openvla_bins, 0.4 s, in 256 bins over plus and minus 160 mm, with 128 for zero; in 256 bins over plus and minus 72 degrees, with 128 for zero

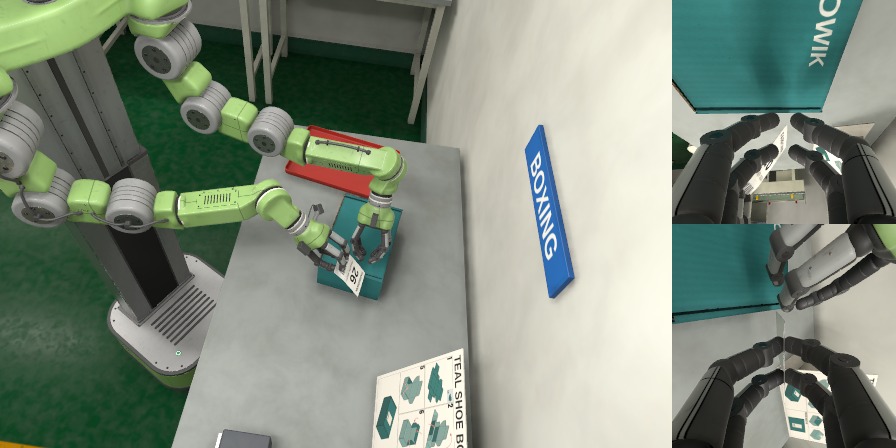R 12 96 1177, 64 60 48, 72 -24 -65, 0, tips 19 -5 146, 18 6 146, -18 6 146, -18 -6 145. L 85 83 1242, -17 90 40, 96 25 -15, 10, tips 19 13 146, 18 -12 146, -18 -13 147, -18 13 147. Base. Camera 2014, 7 -59 -80

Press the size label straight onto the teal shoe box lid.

127 129 127 128 128 128 0 128 128 128 128 128 128 128 128 128 127 128 129 127 129 127 128 128 128 20 128 128 128 128 128 128 128 128 128 128 128 128 125 137 128
